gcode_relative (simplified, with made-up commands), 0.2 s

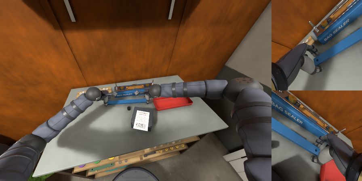R 589 -85 20, 0 0 -100, 100 8 0, 42, tips 15 18 124, 24 75 125, 6 75 125, -10 41 66, -21 39 59. L 567 209 22, 1 0 -100, -100 -8 -1, 44, tips 15 -17 124, 24 -77 125, 6 -76 125, -10 -41 66, -21 -39 59. Base. Head 0 43. Camera 133 0 547, 73 0 -68, 0 -100 0

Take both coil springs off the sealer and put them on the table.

T1 G91 G1 X4.1 Y-1.8 Z24.8 A0.0 B0.0 C0.5 S32.8
T1 M100 (thumb) 0.0 1.0 0.0
T1 M100 (index) 0.0 -0.9 0.0
T1 M100 (middle) 0.0 -1.9 0.0
T2 G91 G1 X1.5 Y-1.2 Z23.8 A0.0 B0.0 C0.0 S39.2
T2 M100 (thumb) -0.2 -4.1 0.0
T2 M100 (index) 0.0 3.1 0.0
T2 M100 (middle) 0.0 4.1 0.0
